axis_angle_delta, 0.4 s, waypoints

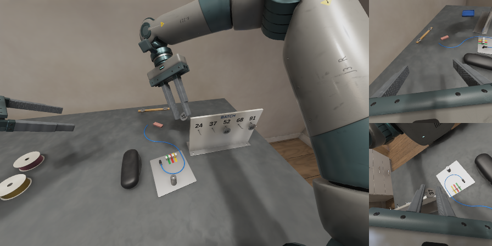R 468 -59 210, -58 -24 -78, 37 78 -51, 31. L 553 353 181, 53 -58 -62, -77 -64 -6, 128. Camera 139 -12 441, 77 -13 -63, -16 -99 0

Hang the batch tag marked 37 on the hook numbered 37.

right position: -6.0 -4.7 0.0; rotation: -0.36 -0.31 0.88 29.3; gripper: 2.6
left position: 0.0 0.0 0.0; rotation: 0.70 -0.66 0.26 0.1
